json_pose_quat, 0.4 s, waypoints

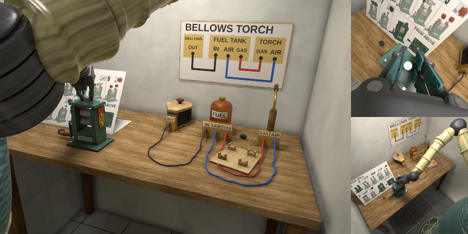R 681 67 215, 62 30 -73, 43 -90 -1, 21. Base. Camera -169 -507 474, 91 23 -34, 25 -97 3
{"arm": {"position": [0.681, 0.067, 0.215], "rotation": [0.084, -0.907, -0.203, -0.358], "gripper": 0.021}, "base": [0.000, 0.000, 0.000]}

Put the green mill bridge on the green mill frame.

{"arm": {"position": [0.680, 0.067, 0.208], "gripper": 0.012}}
